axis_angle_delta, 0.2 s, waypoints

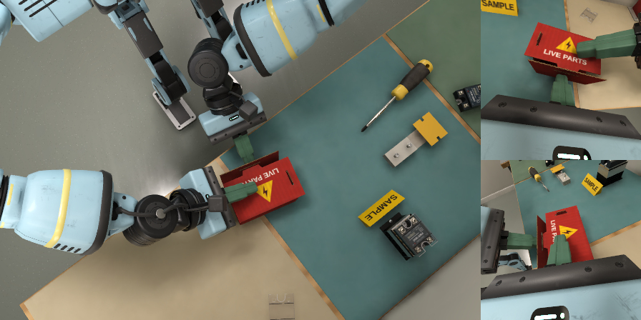R 528 -158 76, 20 80 -57, 97 -24 0, 0. L 481 -121 43, 75 -16 -64, -20 -98 1, 0. Base. Camera 611 -236 894, -16 12 -98, 60 80 0

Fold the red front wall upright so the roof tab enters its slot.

right position: 0.0 0.0 -0.5; rotation: -0.67 0.73 -0.09 0.5; gripper: 0.0
left position: 0.5 0.0 -0.1; rotation: 0.14 -0.05 -0.99 0.1
base: 0.0 0.0 0.0
